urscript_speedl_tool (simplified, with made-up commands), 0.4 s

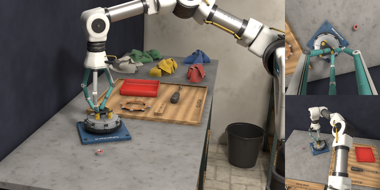R -145 503 1268, 1 100 0, -87 0 -49, 15, tips 0 -14 199, 12 6 199, -12 7 200. Base. Camera 609, 1 34 94, 100 -2 0

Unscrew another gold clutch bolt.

speedl(in_tool([-0.002, 0.000, -0.001, 0.01, 0.00, 0.02]), a=5)
rq_move(232)
set_thumb([0.000, 0.000, 0.000])
set_index([0.000, 0.000, 0.000])
set_middle([0.000, 0.000, 0.000])
set_base([0.000, 0.000, 0.000])
